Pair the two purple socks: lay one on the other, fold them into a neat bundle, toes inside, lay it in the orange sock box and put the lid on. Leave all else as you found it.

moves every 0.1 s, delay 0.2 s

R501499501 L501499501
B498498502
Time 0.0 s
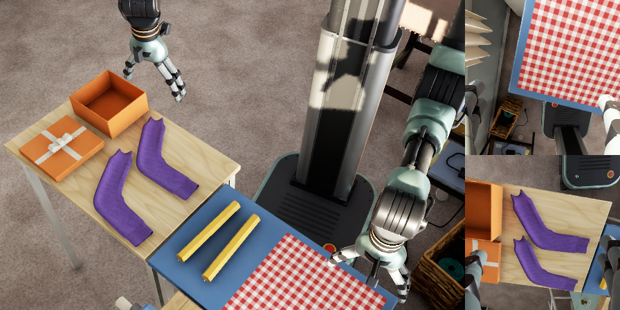C551 R453714472500600500589500455126t500425646i512574647m488574647e463661551 L566737359500600500411500545127t500575645i512426647m488426647e603679430

B494492507
L501499501 B487482515
B480473523
B474465530
B469458536
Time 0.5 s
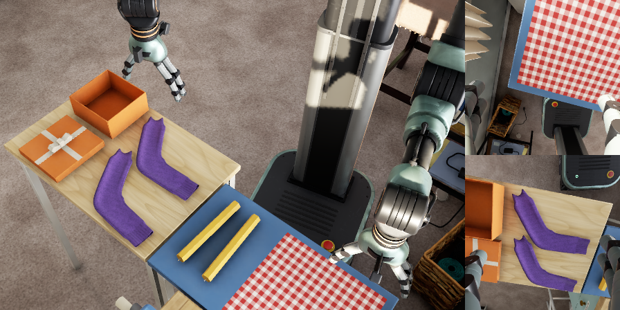C551 R451714473500600501591500458126t500425646i512574647m488574647e458660554 L569738364500600501409500542127t500575645i512426647m488426647e602679438

B465452542
B463448545
B461444548
B461444548
B460443549
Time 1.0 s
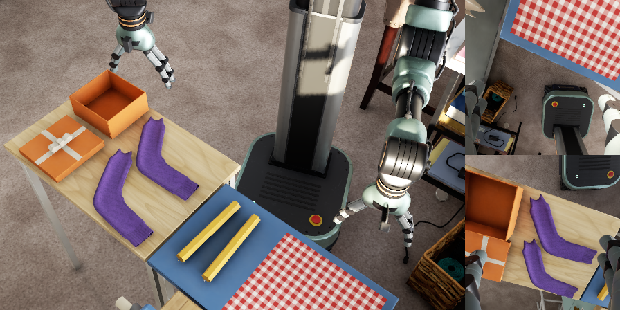C551 R441714484500600500596500474126t500425646i512574647m488574647e437661562 L575737396500600500403500526127t500575645i512426647m488426647e597679469

B460443549
B463448544
B465451542
B470458537
B475465531
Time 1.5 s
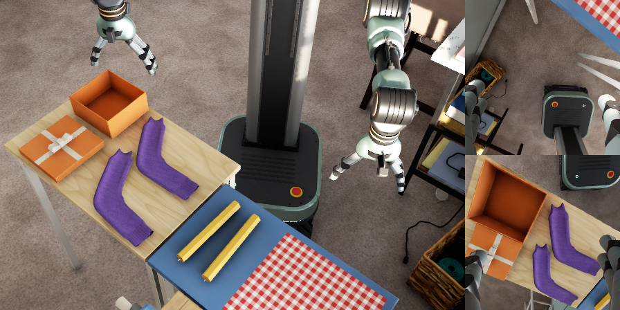C551 R430714491500600500599500488126t500425646i512574647m488574647e413661568 L576737424500600500401500511127t500575645i512426647m488426647e586678503

B480472524
B486481517
B492490509
hold
hold
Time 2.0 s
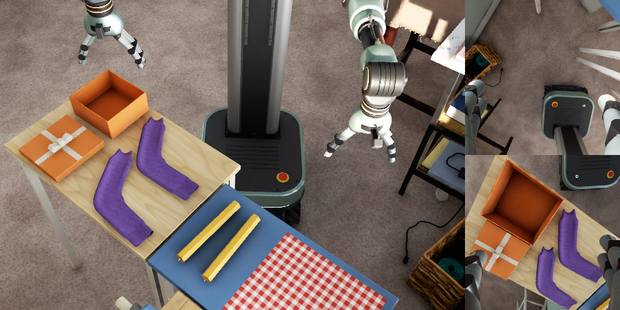C551 R424715494500600500600500496126t500425646i512574647m488574647e401661569 L575737439501600500400501503127t500575645i512426647m488426647e579678518

hold
hold
hold
hold
hold
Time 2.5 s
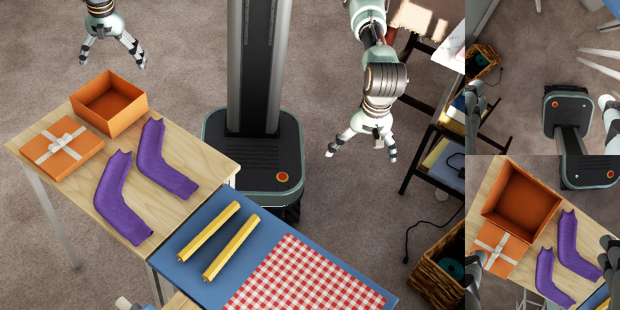C551 R425714493500600500600500496126t500425646i512574647m488574647e401661569 L576737438500600500400500503127t500575645i512426647m488426647e579679518

hold
hold
R501501499500502500500t500505500i500495500m500495500
R501503498500505500500t500512500i500488500m500488500
R500507495500509500500
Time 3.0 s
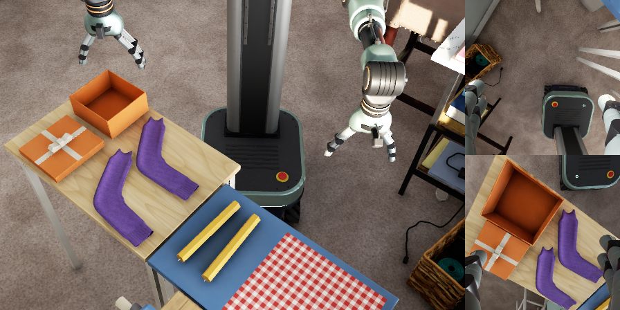C551 R425715493500600500600500495126t500426646i512573647m488573647e401661569 L576737438500600500400500503127t500575645i512426647m488426647e579679518

R500510491500513500500t500510499i500490499m500490499
R500513488500516500500t500507499i500489499m500489499
R501514487500518501500t500506500i500489500m500489500
R501515487500519501500t500506500i500488500m500488500
R501515487499519501500t500506500i500487500m500487500
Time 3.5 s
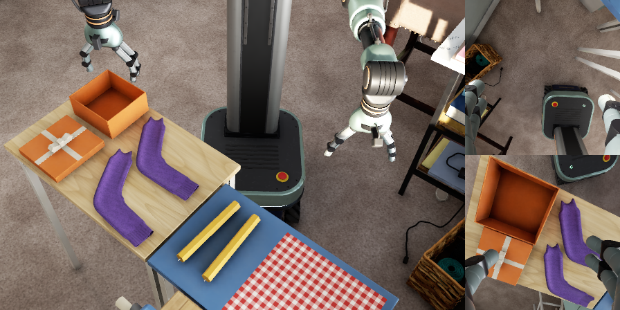C551 R425722487500600501595500468094t500442645i512553646m488553646e411670566 L576737438500600500400500503127t500575645i512426647m488426647e579679518

R500515487499518500500t500507500i500488500m500488500
R500515487500519500500t500508500i500488500m500488500
R500515486500519500500t500509500i500488500m500488500
R500515486500519501500t500509500i500489500m500489500
R500515487499518501500t500509500i500495500m500495500
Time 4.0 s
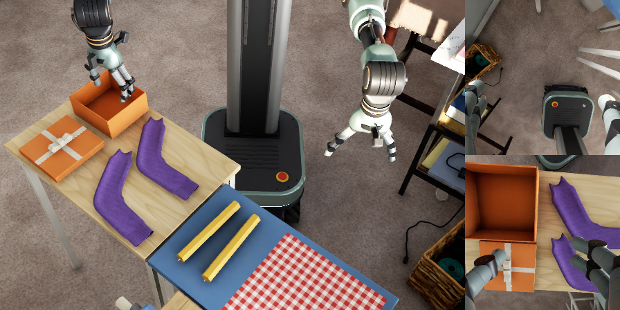C551 R424729480501600501581500441069t500451646i512537647m488537647e420677559 L576737439500600500400500503127t500575645i512426647m488426647e579679518

R500514487499518501500t500509500i500496500m500496500
R500514488499519500500t500512500
R500513487500519500500t500502500i500497500m500497500
R500513485500518501500t500510498i500490498m500490498
R500514481500519500500t500501500i500499500m500499500
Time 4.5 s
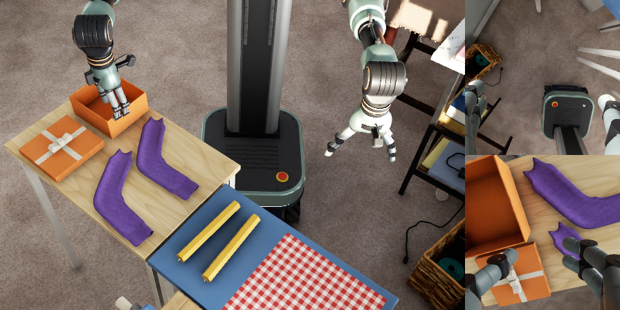C551 R424737473500600501557500418048t500465646i512530647m488530647e427680552 L576737438500600500400500503127t500575645i512426647m488426647e579679518

R499515476499519500500t500510498i500495499m500495499
R499515474499518501500t500501501i500505501m500505501
R500513474499517501500
R500510478500515500500
R500507484500511500500
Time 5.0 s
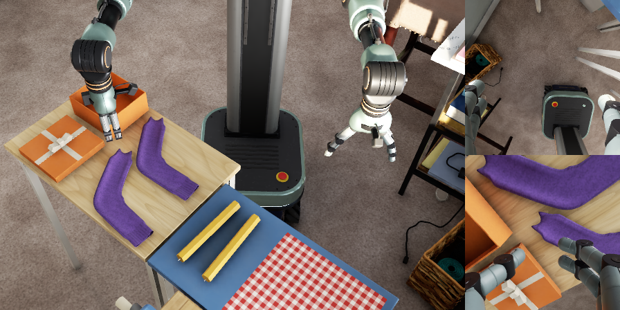C551 R423746459500600501524501403042t500470645i512529647m488529647e434681539 L576737438500600500400500503127t500575645i512426647m488426647e579679518

R500504490499507500500
hold
hold
hold
R500499501
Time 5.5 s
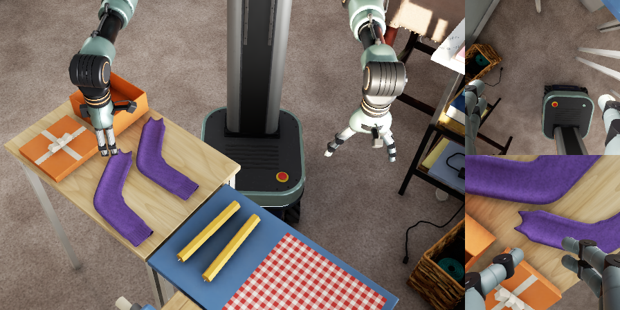C551 R423748456500600500516500401044t500469646i512530647m488530647e436679534 L576737439500600500400500503127t500575645i512426647m488426647e579679518

R500500500
R500505500
R500512499
R500523497
R500532495
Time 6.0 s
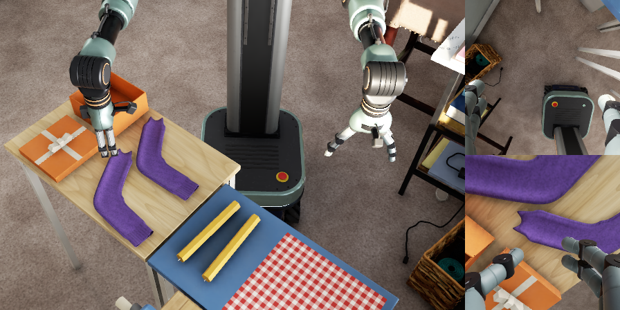C551 R423751455500600500516500401044t500469646i512530647m488530647e436679533 L576737438500600500400500503127t500575645i512426647m488426647e579679518

R500531496
R500524497
R500519499
R500516500
R500513501
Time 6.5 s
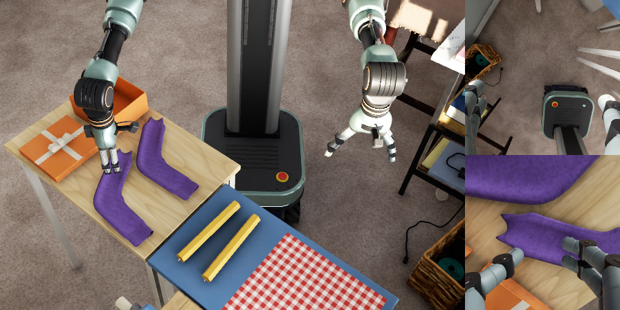C551 R423765453500600501516500401044t500469646i512530647m488530647e440676525 L576737438500600500400500503127t500575645i512426647m488426647e579679518

R501511501
R501506501
hold
R501505503501501500500
Rm500502501
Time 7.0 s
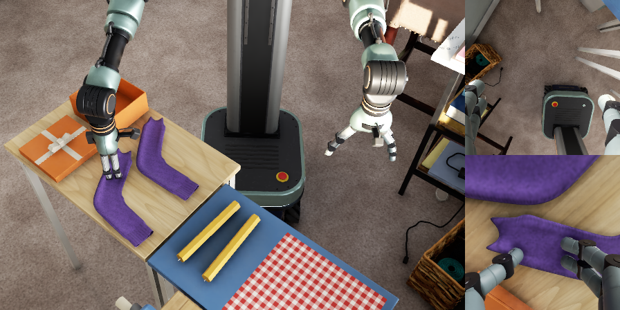C551 R422769453500600500516500401043t500469645i512529646m488529646e440675521 L576737439500600500400500503127t500575645i512426647m488426647e579679518

Ri500502501
hold
Ri500503501m500503501
R500504503
R500502503i500502501m500502501
Rt500505500i500496501m500496501
hold
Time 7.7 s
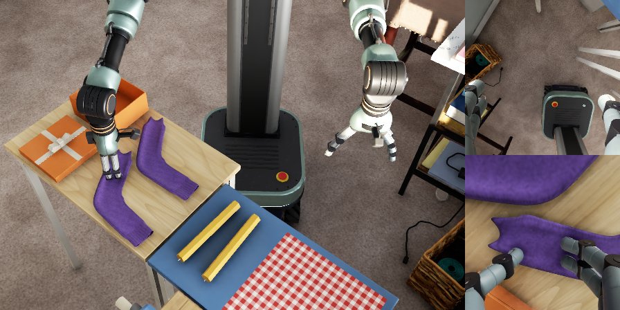C551 R423769452500600500515500401043t500469645i512529646m488529646e440675522 L576737439500600500400500503127t500575645i512426647m488426647e579679518

Rt500505500i500496500m500496500
R500502504t500505500i500495500m500495500
Rt500505500i500495500m500495500
Rt500505500i500495500m500495500
Rt500505500i500495500m500495500
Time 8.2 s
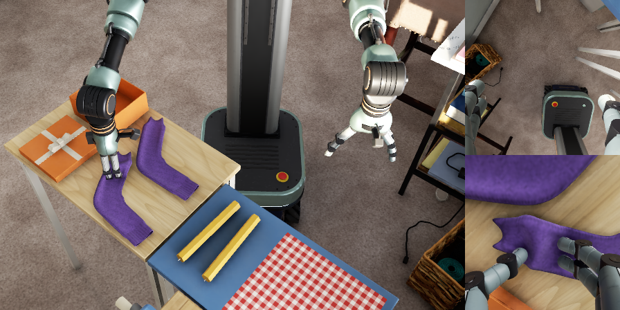C551 R423768452500600500515500401031t500475645i512523646m488524646e440675522 L576737439500600500400500503127t500575645i512426647m488426647e579679518

Rt500505500i500495500m500495500
Rt500505500i500496500
Rt500505500i500496500m500496500
Rt500505500i500496500m500496500
Rt500504500i500496500m500496500
Rt500504500i500496500m500496500
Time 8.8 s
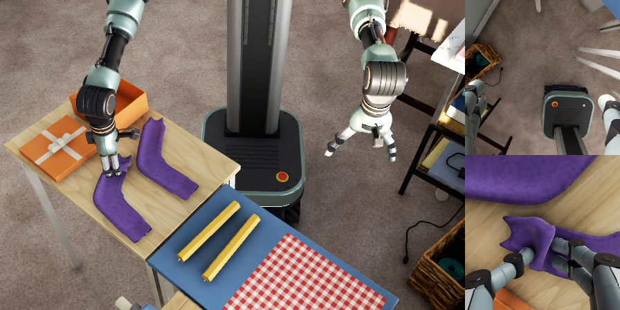C551 R422769452500600500515500401016t500483645i512516646m488516646e440675522 L576737439500600500400500503127t500575645i512426647m488426647e579679518

Rt500504500i500496500m500496500
Rt500504500i500496500m500496500
Rt500504501i500496501m500496501
Rt500504501i500496501m500496501
Rt500504500i500496500m500496500
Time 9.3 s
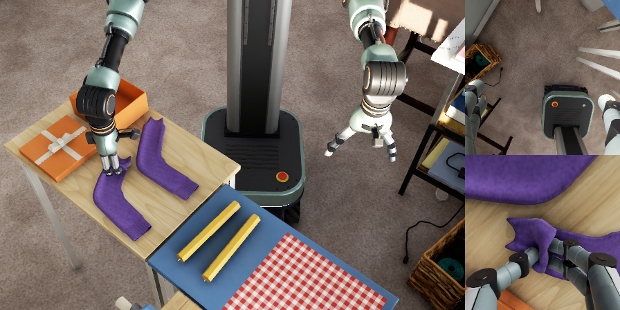C551 R422769452500600500515500401004t500489645i512511646m488511646e440675522 L576737439500600500400500503127t500575645i512426647m488426647e579679518

Rt500506500i500495500m500495500
Rt500501500i500494500m500495500
Rm500495500
Rt500501499i500493499m500493499
Ri500498499m500493499
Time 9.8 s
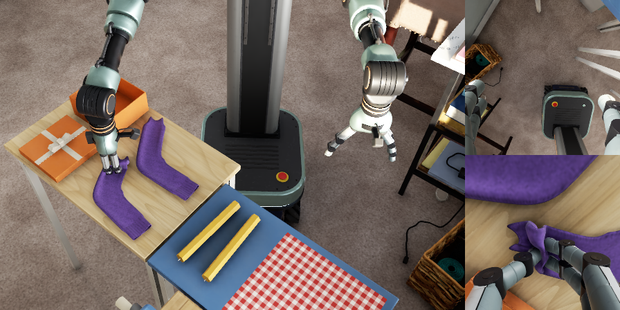C551 R422768452500600500515500401000t500490647i512507648m488507648e440675522 L576737439500600500400500503127t500575645i512426647m488426647e579679518

Rt500510496i500493497m500494497
Rt500519490i500487493m500487493
Rt500528484i500480489m500481489
R501498504t500528484i500479489m500480489
R501491503
